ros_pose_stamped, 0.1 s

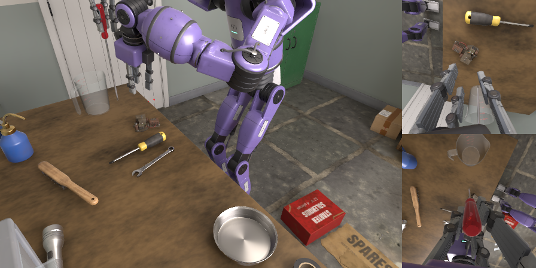R 584 -24 374, 0 0 -100, -99 -14 0, 19. L 542 66 195, -3 -25 -97, 91 39 -13, 36. Camera 844 865 612, -46 -65 -60, -82 57 0
right_pose: {position: {x: 0.5842, y: -0.0243, z: 0.3738}, orientation: {x: 0.756, y: -0.655, z: 0.002, w: 0.001}}
right_gripper: {position: 0.0192}
left_pose: {position: {x: 0.5420, y: 0.0655, z: 0.1948}, orientation: {x: 0.542, y: 0.831, z: -0.113, w: 0.054}}
left_gripper: {position: 0.0360}

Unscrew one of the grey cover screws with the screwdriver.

right_pose: {position: {x: 0.5848, y: -0.0232, z: 0.3741}, orientation: {x: 0.755, y: -0.656, z: 0.001, w: -0.001}}
right_gripper: {position: 0.0000}
left_pose: {position: {x: 0.5419, y: 0.0646, z: 0.1947}, orientation: {x: 0.542, y: 0.832, z: -0.109, w: 0.052}}
